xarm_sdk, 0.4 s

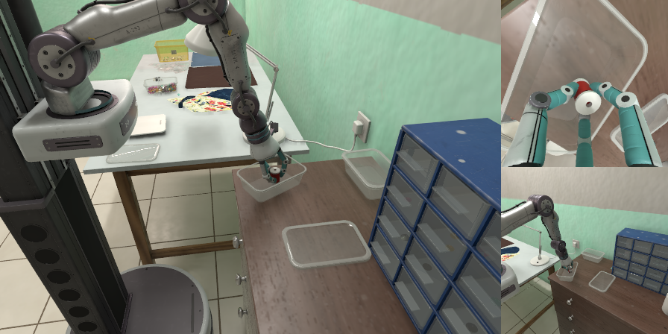R 491 -12 44, 34 -1 -94, 44 -88 17, 14, tips 0 -14 123, 11 7 123, -12 7 123. Camera 336 -685 543, 11 82 -56, 99 -14 -2
arm.set_servo_cartesian([490.7, -12.1, 44.5, 169.9, -16.9, 29.6])
arm.set_gripper_position(100)
arm.move_thumb(0.0, -13.8, 123.1)
arm.move_index(11.3, 6.5, 122.7)
arm.move_middle(-12.4, 7.2, 122.9)

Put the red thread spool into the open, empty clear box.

arm.set_servo_cartesian([490.9, -11.8, 28.6, 169.8, -17.0, 29.7])
arm.set_gripper_position(4)
arm.move_thumb(0.0, -9.6, 121.3)
arm.move_index(8.9, 5.3, 121.9)
arm.move_middle(-7.4, 3.2, 120.0)
